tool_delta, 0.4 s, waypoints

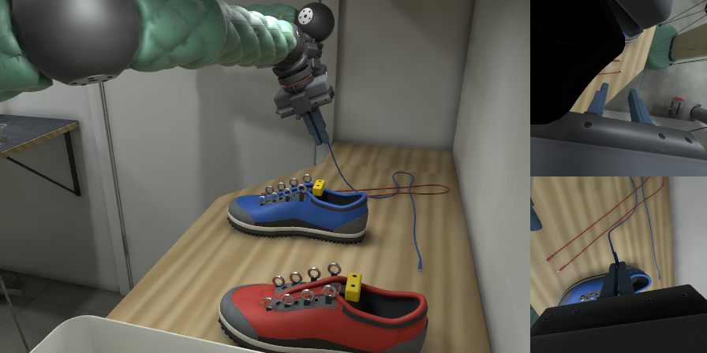R 114 299 927, 40 92 2, 88 -37 -30, 4. L 52 272 1041, -29 91 -28, -94 -22 24, 36. Base. Camera 467, 0 38 92, 100 1 0

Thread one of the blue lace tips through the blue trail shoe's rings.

R457431449488503502496 L562504500476503485478
